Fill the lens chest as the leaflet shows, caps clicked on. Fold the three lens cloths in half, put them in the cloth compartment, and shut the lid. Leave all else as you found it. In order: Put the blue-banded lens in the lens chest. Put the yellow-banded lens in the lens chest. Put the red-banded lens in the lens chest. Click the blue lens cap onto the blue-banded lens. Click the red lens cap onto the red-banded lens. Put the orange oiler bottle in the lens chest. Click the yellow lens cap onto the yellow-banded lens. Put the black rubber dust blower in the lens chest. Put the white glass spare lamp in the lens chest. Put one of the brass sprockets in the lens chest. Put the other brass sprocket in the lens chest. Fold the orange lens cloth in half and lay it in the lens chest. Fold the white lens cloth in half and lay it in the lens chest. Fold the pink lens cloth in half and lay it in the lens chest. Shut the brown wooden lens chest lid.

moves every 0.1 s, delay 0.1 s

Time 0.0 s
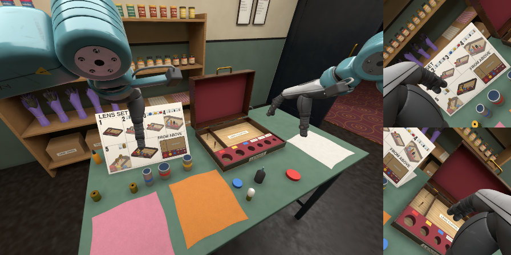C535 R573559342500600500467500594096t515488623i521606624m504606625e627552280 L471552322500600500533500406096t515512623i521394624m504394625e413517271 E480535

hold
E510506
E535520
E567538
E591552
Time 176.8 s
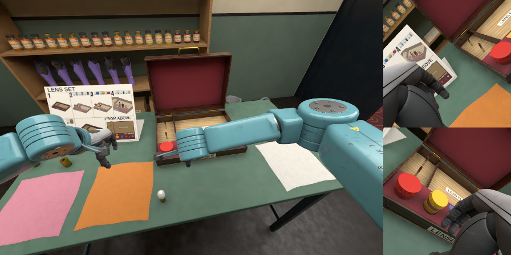C542 R497613329500600500507500600042t515518624i521575625m504575625e565553309 L436599325500600500508500400039t515490624i515417625m506456574e379566259 E495542

R465504468499505499500
R465504468499504500500
R467506470500504500500e459515490
R473513475500503500500e467523487
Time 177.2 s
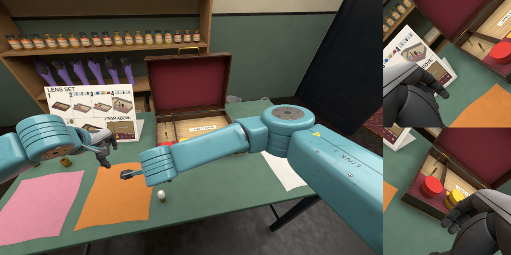C542 R484614317500600500513500599042t515518624i521575625m504575625e551556308 L436599325500600500508500400039t515490624i515417625m506456574e379566259 E495542

R480522482500502500500e477526487
R489531490e489530487
R496535496e497530488
R500532499e502527489
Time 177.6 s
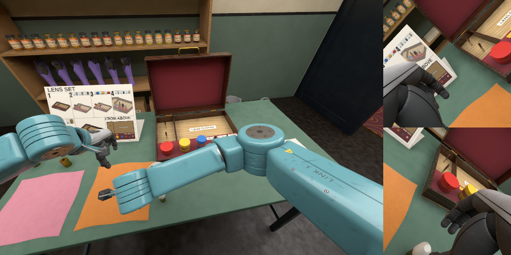C542 R474624309501600500517500599042t515518624i521575625m504575625e541569301 L437599325500600500508500400039t515490624i515417625m506456574e379566259 E495542

R500526499e502523490
R500518500e502515493
R500511501
hold
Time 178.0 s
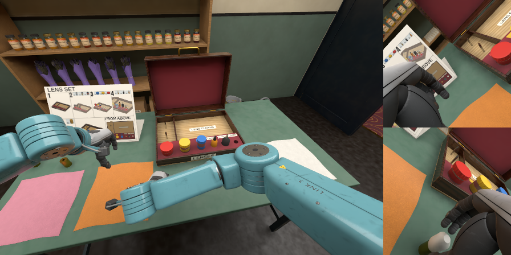C542 R474634309500600500517500599042t515518624i521575625m504575625e541576298 L436599325500600500508500400039t515490624i515417625m506456574e379566259 E495542

R500501500
R500500500500501500500
hold
hold
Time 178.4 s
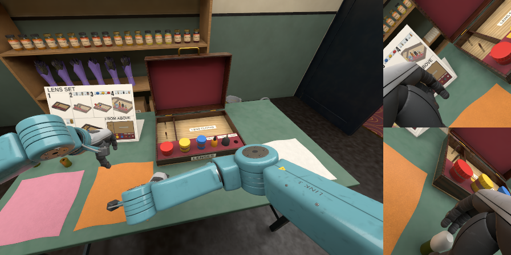C542 R474635309500600500517500599042t515518624i521575625m504575625e541576298 L436599325500600500508500400039t515490624i515417625m506456574e379566259 E495542

Rt500505500i500495500m500495500
Rt500511500i500489500m500489500
Rt500512500i500489500m500488500
Rt500511500i500490500m500493500
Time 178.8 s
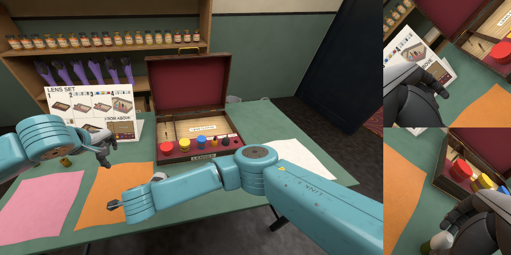C542 R474635309500600500518500598024t515527624i521566625m504566625e541576298 L436599325500600500508500400039t515490624i515417625m506456574e379566259 E495542

Rt500503500i500495500m500495500
Rt500499500i500499500m500499500
Rt501504498i500498499m500498499
Rt501509497i500496498m500498498
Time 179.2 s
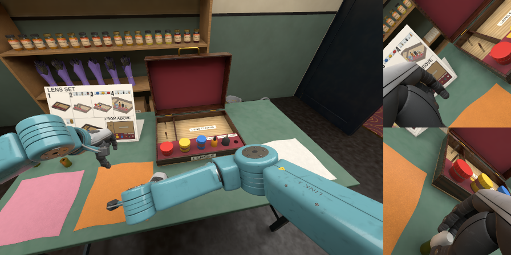C542 R474635309500600500518500598020t515528624i521563625m504563626e541576298 L436599325500600500508500400039t515490624i515417625m506456574e379566259 E495542

Rt501511497i500495498m500497498
Rm500496499
Rt500506499i499496499m500497499
hold
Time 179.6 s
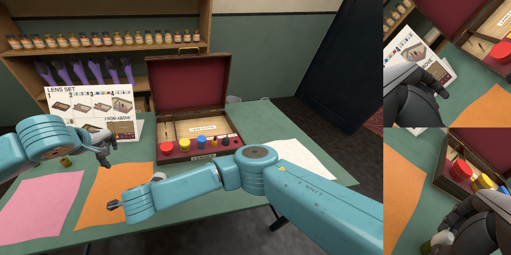C542 R474635309500600500518500598018t516530624i522563625m504563625e541576298 L436599325500600500508500400039t515490624i515417625m506456574e379566259 E495542

hold
R501497500
R501493500
R502486501
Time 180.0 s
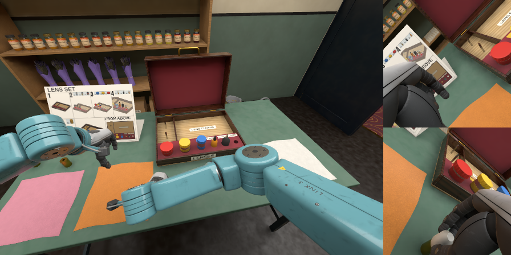C542 R475634309500600500517500598018t515529624i521563625m504563625e541576298 L436599325500600500508500400039t515490624i515417625m506456574e379566259 E495542

R503479502
R506474503
R510472505500499500500
R517475509
